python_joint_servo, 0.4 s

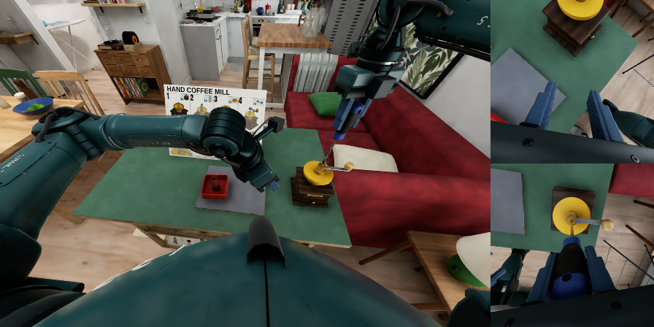R joints 111 43 -95 94 -72 100 -147, 464 -206 1167, -5 0 -100, 32 -95 -1, 32. L joints 79 28 -82 125 -113 73 36, 363 -36 1055, 23 -45 -86, -89 -46 0, 40. Torso joints 470. Base. Head 5 48. Camera 108 7 1396, 67 6 -74, 9 -100 0
right.servo_j([1.937, 0.749, -1.663, 1.644, -1.258, 1.740, -2.560])
right.gripper.move(0.032)
left.servo_j([1.383, 0.482, -1.427, 2.188, -1.975, 1.274, 0.622])
left.gripper.move(0.040)
torso.move(0.470)
base.move(0.000, 0.000, 0.000)
head.move(0.086, 0.839)

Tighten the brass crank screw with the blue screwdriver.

right.servo_j([1.935, 0.741, -1.660, 1.634, -1.256, 1.753, -2.605])
right.gripper.move(0.000)
